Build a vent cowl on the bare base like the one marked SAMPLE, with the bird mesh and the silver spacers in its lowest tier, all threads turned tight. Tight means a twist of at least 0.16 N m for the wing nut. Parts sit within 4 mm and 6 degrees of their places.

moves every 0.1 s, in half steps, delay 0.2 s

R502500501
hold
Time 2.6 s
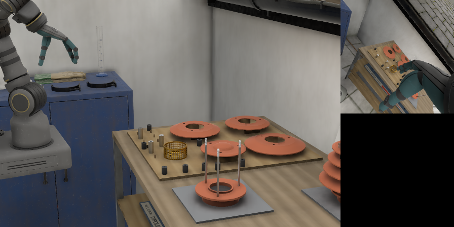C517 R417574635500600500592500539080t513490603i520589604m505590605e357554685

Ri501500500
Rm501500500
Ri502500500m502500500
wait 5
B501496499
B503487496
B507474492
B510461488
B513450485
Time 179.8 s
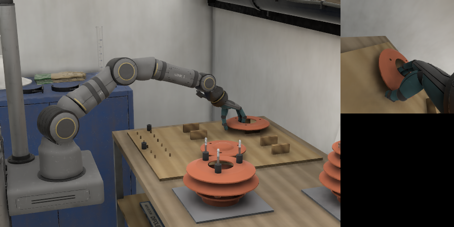C517 R557651712508600503593492535040t513513605i520566606m505564606e461589665

Rt500499500m500494500
Rm500494500
Rt500504499i500497499m500498499
Rt501515498i499493499m500496498
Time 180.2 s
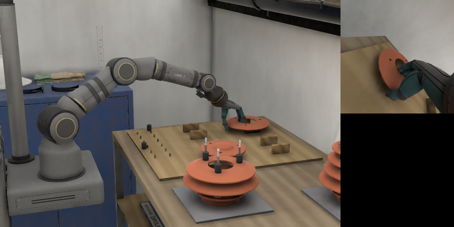C517 R557651712508600503593492535034t513514605i520564606m506558606e461589665

Rt501519496i499491498m499495497
Rt501517497i499493499m499494498
Rt501515497i500491499m499493498
Ri500491499m500494498
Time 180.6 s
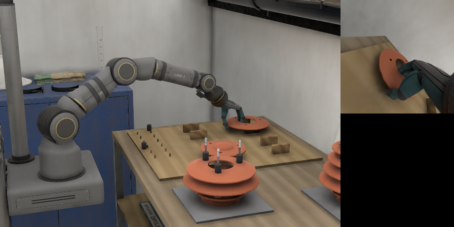C517 R557651712508600503593491535025t513520604i519561605m505554604e461589665

R501496498m500494498
R499482496t501513497
R499464491i499491498
R493442468501500498500t501514496
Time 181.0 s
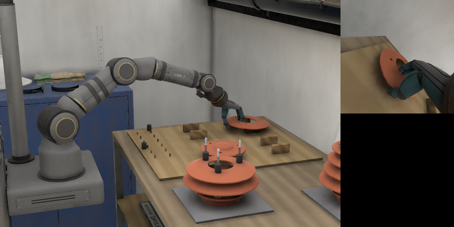C517 R557651712508600503593491535023t513520604i520560605m505553604e461589665

R486430441t501515496
R476430406t501516496i499491498m500494498
R469440381501500498500t501517496i499490498m500493498
R465450367
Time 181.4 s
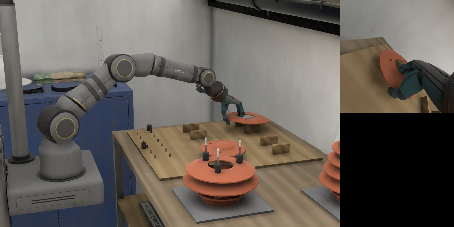C517 R556644708508600503593491535023t513521603i520559605m505553604e459584662

R464456360503500499500t502517496m499493498
R464458360
R464458358
R464458358
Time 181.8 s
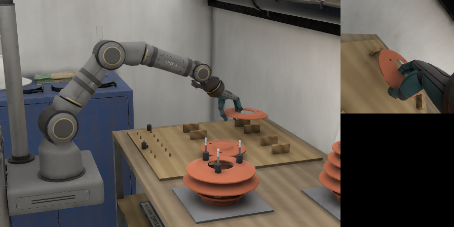C517 R551636690509599504593490535022t512521603i520559604m506552604e452572651

R464458358501498498500
R464458358503498499500
R464458358
R464458358503500499500
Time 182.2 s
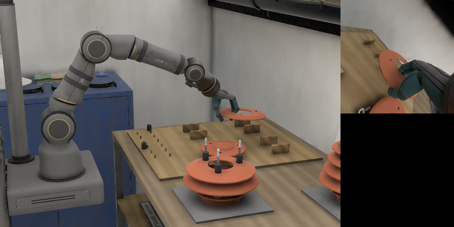C517 R546629668510599505593489535022t512521603i520559604m505552604e444564639

R464458358
R464460358503500499500
R464460358
R464462358
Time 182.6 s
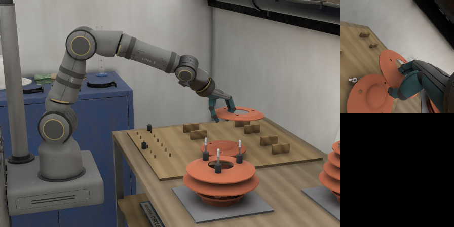C517 R539622643511599506593488535022t512521603i520559604m505552604e434560631

R466462359503500499500
R464464358
R464468358
R463474355501498498500
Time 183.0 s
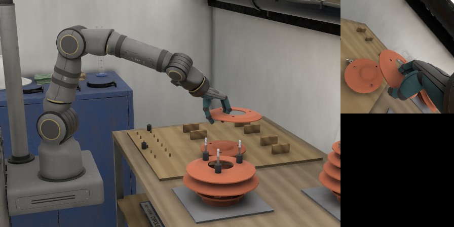C517 R534617624511599507593487535022t512521603i520559604m505552604e432559628

R463478354
R465482354503498499500
R465486356503500499500
R465492356503500499500
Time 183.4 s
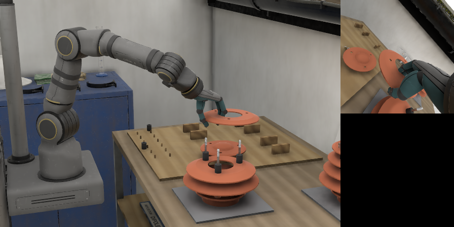C517 R528613602512599508592486536022t512521603i520559604m505552604e432560624

R465496362
R469506383
R475514408501500498500
R485524443
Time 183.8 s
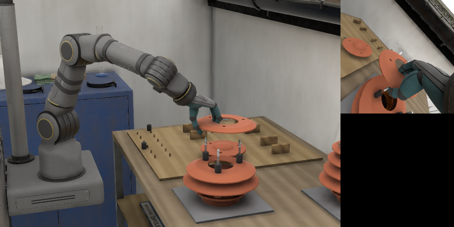C517 R523611580512599509592485536022t512521603i520559604m505552604e437563616

R493530468
R497524489
hold
hold
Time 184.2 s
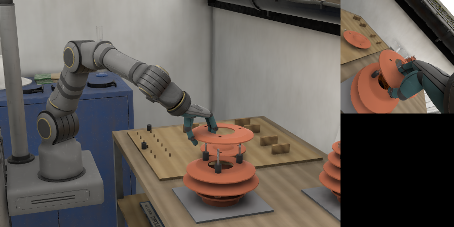C517 R520614568513599510592485536022t512521603i520559604m505552604e440567610

R502500501
hold
hold
Rt503517496i499489498m500494498
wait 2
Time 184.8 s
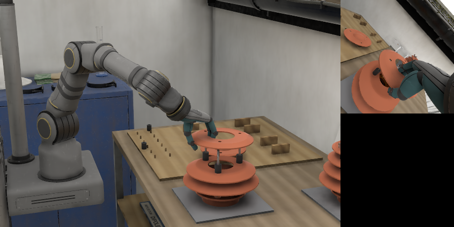C517 R520616567513599510592485536022t512521603i520559604m505552604e440567610

hold
hold
R501498503
R501498504
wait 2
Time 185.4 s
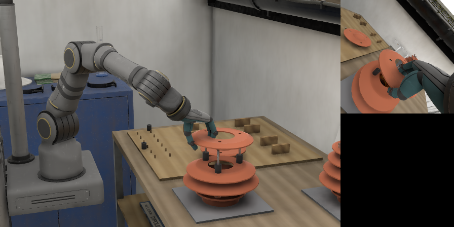C517 R520616567513599509592485536022t513521603i520559605m506552604e440567610

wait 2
R500502500
R499506502501504498500
R499510504501506496500
R499512504501508496500
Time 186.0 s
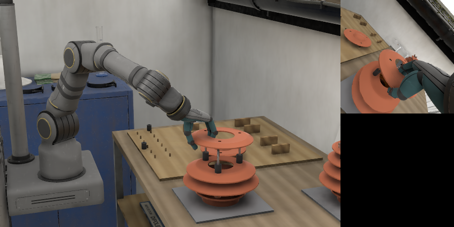C517 R520616568513599509592485536022t513521603i520559605m506552604e440567610

R499514504501508496500
R499514504499506496500
R499514504
R501512504
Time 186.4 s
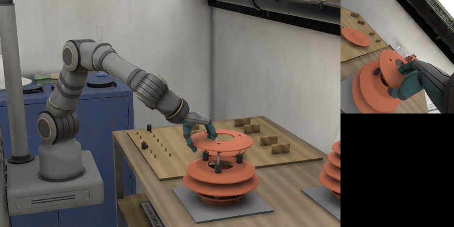C517 R519618568515598510593483532022t513521603i520559605m506552604e439566611

R501510503501502498500
R501506503
R499504502
R498502499
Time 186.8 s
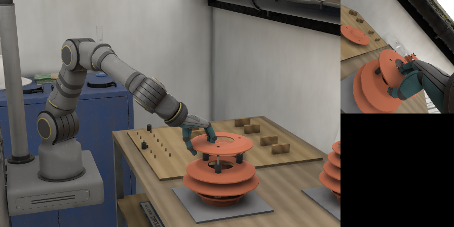C517 R519621568516598509593482531022t513521603i520559605m506552604e438565612

R499502497
hold
R503502499
hold
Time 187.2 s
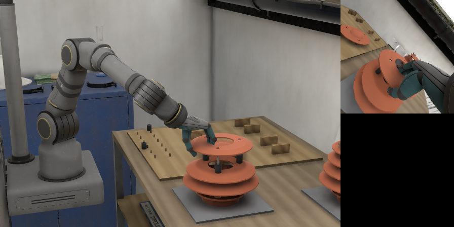C517 R519621568516598509593482530022t513521603i520559605m506552604e438565612

R504502501
R503502503
R501504503
R499504502
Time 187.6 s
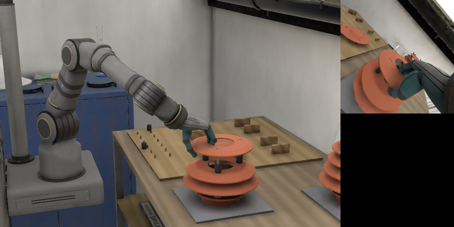C517 R519622568516598509594482530022t513521603i520559605m506552604e438565611

hold
hold
R500500500
hold
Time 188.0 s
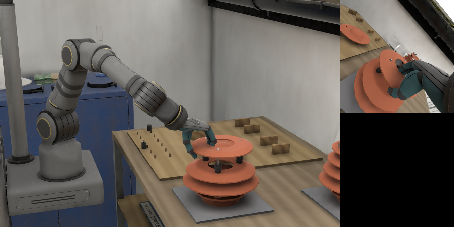C517 R519622568516598509594482530022t513521603i520559605m506552604e438565611

hold
R500516500
R500534500497500501500
R500544500
R499544502
R500530500
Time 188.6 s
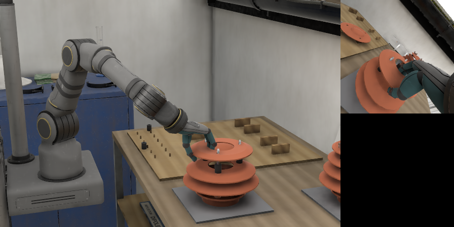C517 R519626568516598509594482530022t513521603i520559605m506552604e439566611

hold
hold
hold
hold
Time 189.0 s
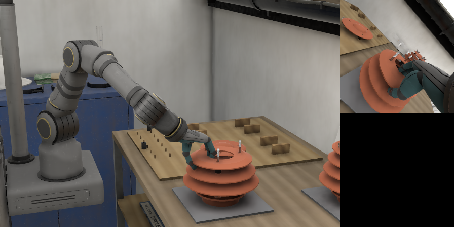C517 R519630568516598508594483531022t513521603i520559605m506552604e439566610

hold
R502500501t501509498i499494498m499497499
R502502501t500501500i500499500m500499500
Rt500499500i500501500m500501500
R502504501t500499500i500502500m500502500
R499506502t500499500i500502500m500503500
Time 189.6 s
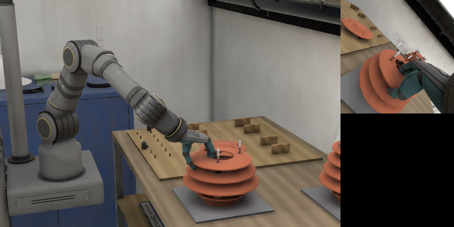C517 R519630568516598508594483531024t513519603i520559604m506552604e439566610

Rt500499500i500502500m500503500
Rt500492501i500508501m500514501
R502502501t501483501i500516500m500520501
R502492501t501478500i500515500m500528500
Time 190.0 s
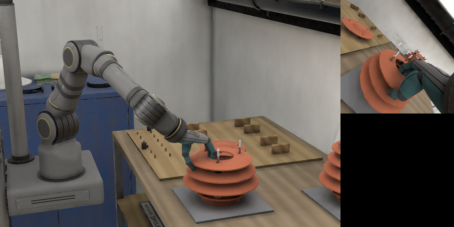C517 R519631568516598508594482530028t512517603i520562605m506554604e439566610

R502476501t501485500i500508500m499522499
R502446501t500496500i500501500m500507500
R502420501t500504500m500497500
R502408501m500494501
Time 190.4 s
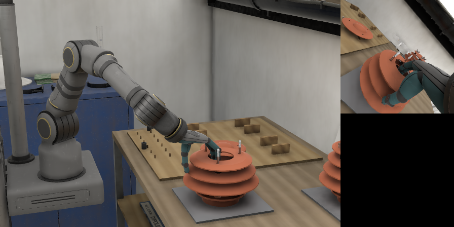C517 R519630568516598508594482530069t513498604i520578605m506581604e439566610

R500410500m500496501
R500428500
R500450500m500499500
R499472502
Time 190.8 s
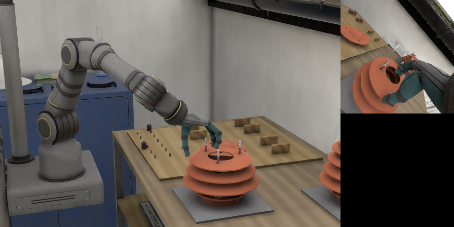C517 R519618568516598508594482530063t513502604i520577605m505578605e438565612

R502486501
hold
R502498501
hold
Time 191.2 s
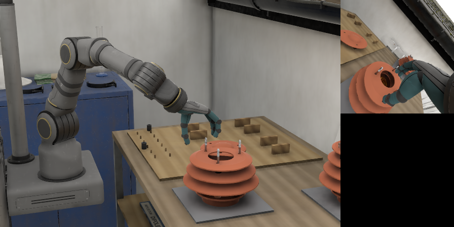C517 R519611568516598508594482530062t513502604i520577605m505577605e437564613

hold
B498497500
B492487500
B483473500
B476460500
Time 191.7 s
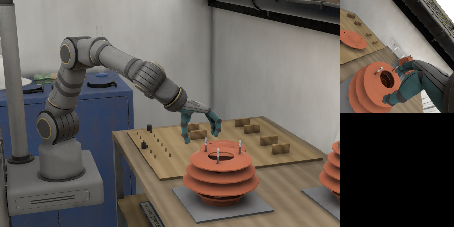C517 R519611568516598508594482531062t513502604i520577605m505577605e437564612

B471452500
B470450500
B471454500
B476462500
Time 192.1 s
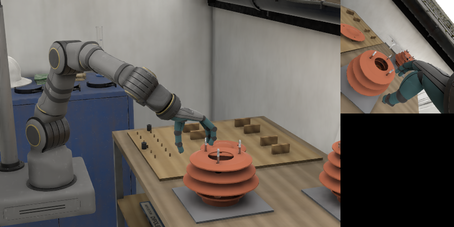C517 R514611549516598508594482530062t513502604i520577605m505577605e433564597

B484475500
hold
hold
hold
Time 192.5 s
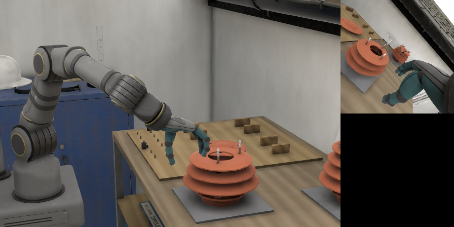C517 R509611533516598508594482530062t513502604i520577605m505577605e428564579

R500500500
hold
hold
hold
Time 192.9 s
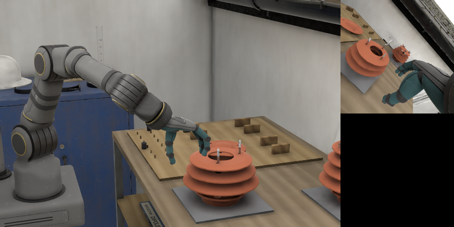C517 R510611534516598508594482531062t513502604i520577605m505577605e427564578

hold
Re508500507
Re515502511
Re522504518
Re524504518
Rt500502500i500499500m500499500e525506521
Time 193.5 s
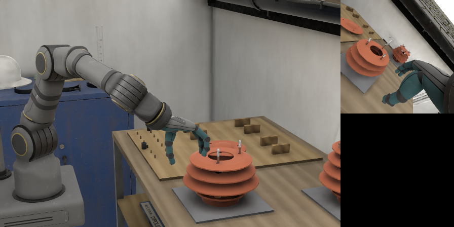C517 R509611534516598508594482530062t513502604i520577605m505577605e428564579

R501492504t500507500i500493500m500494500
R499484508500502500500t500513500i500487500m500488500
R494484532499504502500t500513500i500487500m500488500
R487494561499510502500t500502500i500499500m500499500
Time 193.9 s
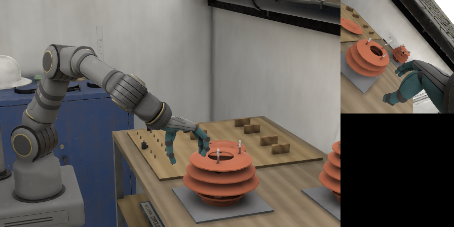C517 R509611534516598508594482530055t513506604i520573605m505574605e432565582

R477510598499514504500t500507500i500497500m500498500
R468522624499520504500t499500500i500497500m500497500
R464528642500522506500t500503500m500495500
R462530650500522506500t500502500i500499500m500499500
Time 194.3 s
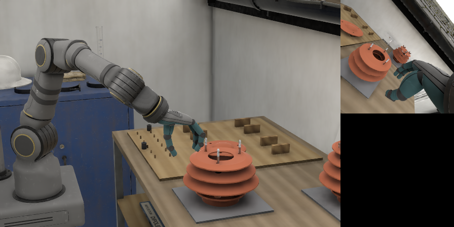C517 R507610544515599507595483525039t513515604i520565605m505567605e426562587

R463532652500522506500t501511498i500495499m500496499
R463532652500522506500t500501500i500499500m500498500
R463532652500522506500t500505499i500497499m500496499
R463530652500522506500t499496501i500502501m500500501
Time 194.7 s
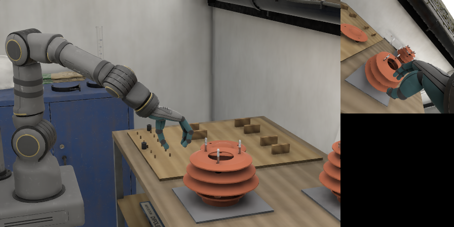C517 R501615566513599505598487513028t513521604i520560605m505562605e406557595

R464530650500524506500
R464530650500524506500
R464532650500524506500t500498500
R464532650500524506500
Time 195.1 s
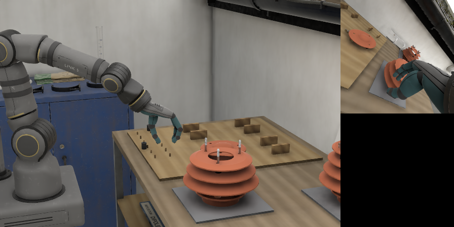C517 R496620590510599503599490501030t513518604i520562606m505561606e391558599

R464534650500524506500
R463534652500524506500
R463534652500524506500e490512551
R463534652502524507500e504506539
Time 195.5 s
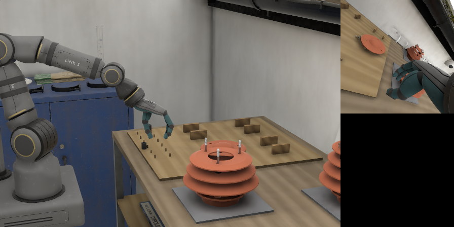C517 R490625613508600501599493489032t513517604i520562606m505562606e385561608

R463534652502524507500e515504537
R463532652502524507500
R465532653500524506500
R463530652500522506500
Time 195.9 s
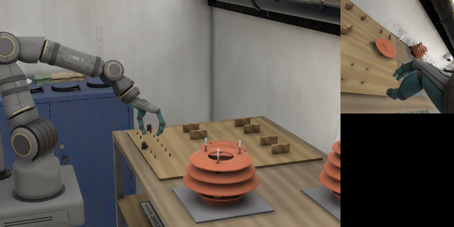C517 R484630636504600500597496476032t513517604i520562606m505562606e384562616

R468536639501520504500
R470544618503518505500
R479552586503512505500
R485552552
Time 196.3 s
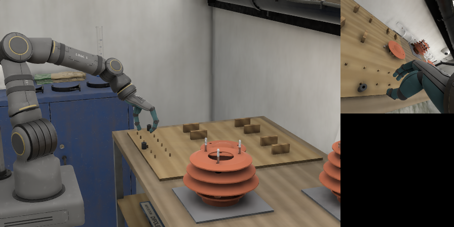C517 R479634659502600499593498464032t513517604i520562606m505562606e388565626

R494540523
R498524508
hold
R501504498500500500500
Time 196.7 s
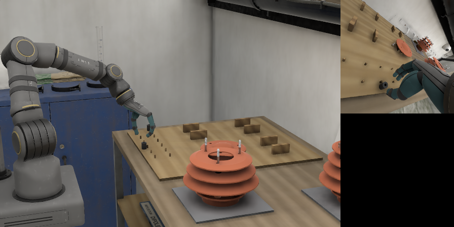C517 R476642668500600500592500460032t513517604i520562606m505562606e390569634

hold
R503500499
hold
hold
hold
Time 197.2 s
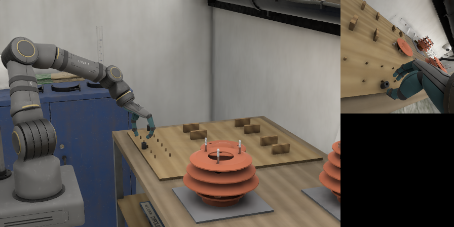C517 R476643668500600500592500460032t513517604i520562606m505562606e390569635

hold
hold
R501498496
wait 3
R503498499
R503488499
R501472496
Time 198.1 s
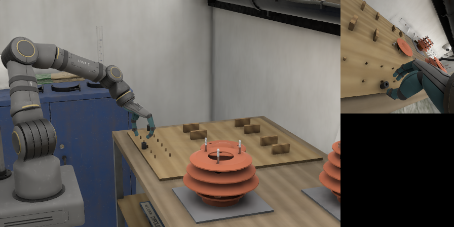C517 R476643668500600500592500460032t513517604i520562606m505562606e390569635

R495444488
R488422477
R482414465e488468433
R478422457e489468425
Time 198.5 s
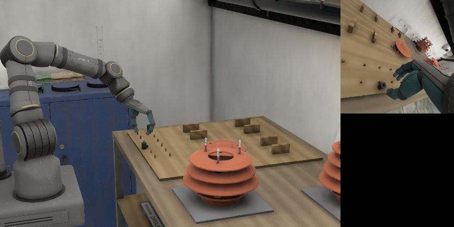C517 R476638667500600500592500460032t513517604i520562606m505562606e389568633

R479444460e489474436
R483464467
R490482480
hold
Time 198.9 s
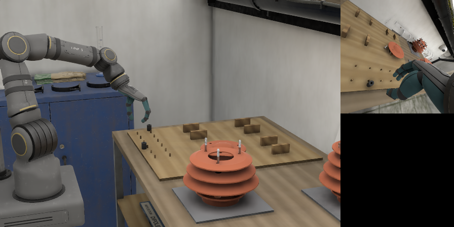C517 R473626662500600500592500460032t513517604i520562606m505562606e387564623

hold
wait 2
R503498499
R501494498502500501500
R500488500504500499500e502496488
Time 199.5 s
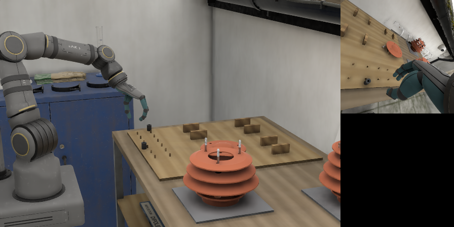C517 R471625660500600500592500460032t513517604i520562606m505562606e386563620

R499478504507498498500e502494480
R498470506509498497500e504490470
R496462507511496497500e506488462
R496456507515496499500e510486455
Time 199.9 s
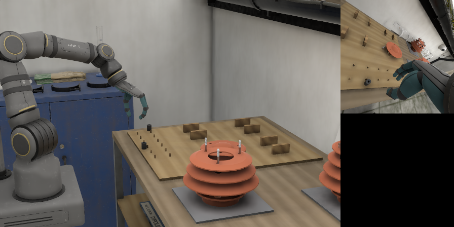C517 R471622661501600503592500461032t513517604i520562606m505562606e386562617

R496456507517498499500e516484451
R498458506516498501500e523484449
R503464505516498503500e531484449
R505472504515498505500e539486452
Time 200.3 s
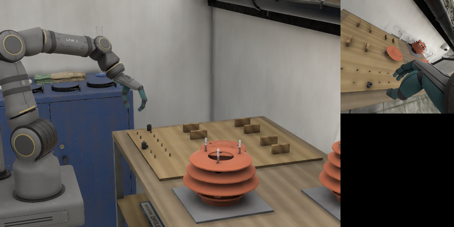C517 R470616662502599510592502462032t513517604i520562606m505562606e387560612

R510482503513500506500e548486457
R511494504508500509500e553488465
R515506507503500509500e558490477
R517518507499500508500e559494488
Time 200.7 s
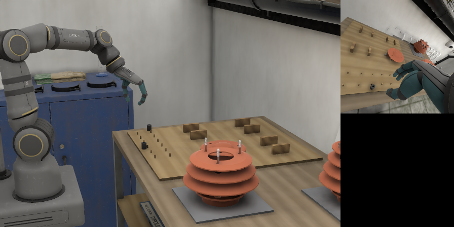C517 R471612663499598518593507463032t513517604i520562606m505562606e392558604

R518528510496502507500e557498500
R517534512492502506500e554500509
R515538513488502505500e548502520
R515538513485502501500
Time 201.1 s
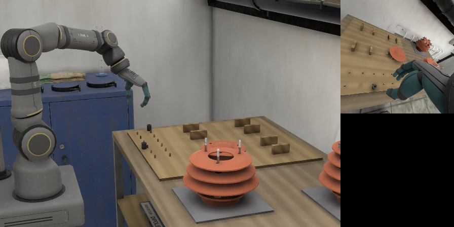C517 R473614664495598518592511463032t513517604i520562606m505562606e401557601

R513536513484502497500
R511532512483502494500
R509526511483500493500
R508522509485500493500e511504531
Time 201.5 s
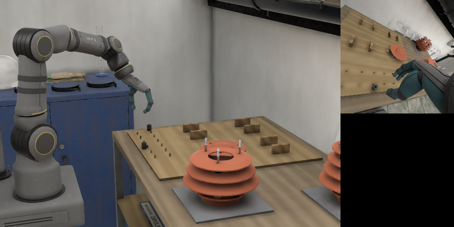C517 R475620666494599510591509461032t513517604i520562606m505562606e408557605

R506516508488500492500
R504512506490500492500
hold
R504504501
